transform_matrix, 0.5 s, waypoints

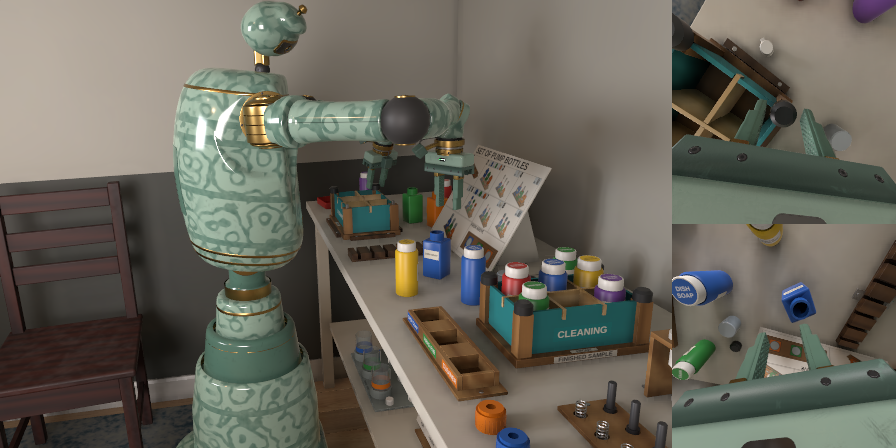R 499 -216 991, -1 0 -100, -50 86 0, 40. L 474 410 915, -13 27 -96, 91 42 0, 44. Base. Camera 14 -1497 1325, 16 95 -27, 98 -17 -4
right matrix: -0.865 -0.502 -0.005 0.499 -0.502 0.865 -0.001 -0.216 0.005 0.002 -1.000 0.991; gripper: 0.040
left matrix: -0.404 0.906 -0.127 0.474 0.865 0.424 0.267 0.410 0.296 -0.002 -0.955 0.915; gripper: 0.044
base: 0.000 0.000 0.000

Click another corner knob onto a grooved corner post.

right matrix: -0.865 -0.502 -0.003 0.499 -0.502 0.865 -0.001 -0.216 0.004 0.000 -1.000 0.991
left matrix: -0.405 0.906 -0.126 0.473 0.865 0.424 0.268 0.411 0.296 -0.001 -0.955 0.992
